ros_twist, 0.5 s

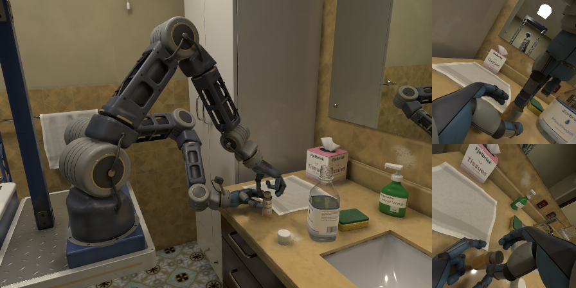R 697 -72 86, 0 0 -100, 90 -44 0, 40, tips 12 13 105, 19 65 106, 5 66 105, -8 34 55. L 688 -60 47, 52 -84 -11, -85 -53 3, 47, tips 13 -9 105, 20 -68 105, 5 -69 105, -9 -34 53. Camera 208 -820 519, 37 88 -29, 92 -39 -3

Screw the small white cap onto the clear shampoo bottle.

right_twist: {linear: {x: -0.008, y: -0.001, z: -0.002}, angular: {x: 0.00, y: 0.00, z: 0.00}}
right_gripper: {position: 0.028}
right_thumb: {thumb_x: 0.001, thumb_y: 0.025, thumb_z: -0.002}
right_index: {index_x: 0.000, index_y: -0.012, index_z: -0.002}
right_middle: {middle_x: 0.000, middle_y: -0.009, middle_z: -0.002}
right_ring: {ring_x: 0.000, ring_y: 0.000, ring_z: 0.000}
left_twist: {linear: {x: 0.002, y: -0.008, z: 0.005}, angular: {x: 0.10, y: 0.03, z: 0.00}}
left_gripper: {position: 0.046}
left_thumb: {thumb_x: -0.001, thumb_y: -0.003, thumb_z: 0.000}
left_index: {index_x: 0.000, index_y: 0.000, index_z: 0.000}
left_middle: {middle_x: 0.000, middle_y: 0.000, middle_z: 0.000}
left_ring: {ring_x: 0.000, ring_y: 0.001, ring_z: 0.003}
